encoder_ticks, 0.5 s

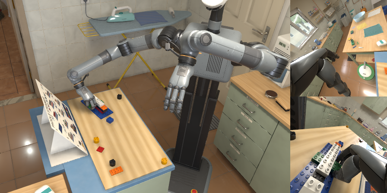R joints -16 62 12 60 104 -88 -106, 251 -621 48, -9 6 -99, 44 90 2, 25, tips 17 25 123, 25 67 125, 6 67 124, -13 42 57. L joints 104 40 -62 75 -107 91 -124, 593 -45 538, 0 0 -100, -100 0 0, 96, tips 17 13 122, 29 -106 123, 6 -107 125, -18 -107 121. Torso joints 830. Camera 1415 114 1191, -75 -25 -62, -35 93 5
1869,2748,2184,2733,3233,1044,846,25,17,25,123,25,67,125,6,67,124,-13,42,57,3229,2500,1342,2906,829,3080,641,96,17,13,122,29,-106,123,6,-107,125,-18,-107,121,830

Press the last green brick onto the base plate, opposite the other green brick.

1856,2739,2189,2741,3229,1053,840,11,21,56,112,24,50,119,6,52,118,-13,41,57,3228,2501,1342,2909,829,3080,642,96,17,13,122,29,-106,123,6,-107,125,-18,-107,121,831
